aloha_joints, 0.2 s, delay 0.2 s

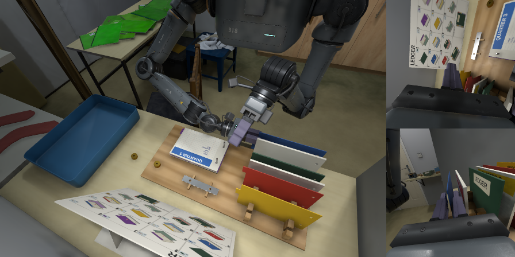R joints 42 30 -88 101 -2 19 -138, 352 153 122, -1 100 0, 100 1 0, 17. L joints 10 0 -23 134 3 -94 104, 495 78 259, 72 -25 -65, -67 0 -74, 0. Torso joints 412. Base. Camera 817 141 704, -55 -33 -77, -43 90 -7
[0.177, 0.003, -0.396, 2.336, 0.059, -1.637, 1.820, 0.00, 0.732, 0.518, -1.533, 1.761, -0.039, 0.331, -2.403, 0.18, 0.412, 0.000, 0.000, 0.000]

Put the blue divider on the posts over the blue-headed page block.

[0.177, 0.003, -0.396, 2.336, 0.059, -1.637, 1.820, 0.00, 0.736, 0.525, -1.530, 1.774, -0.041, 0.325, -2.398, 0.00, 0.412, 0.000, 0.000, 0.000]
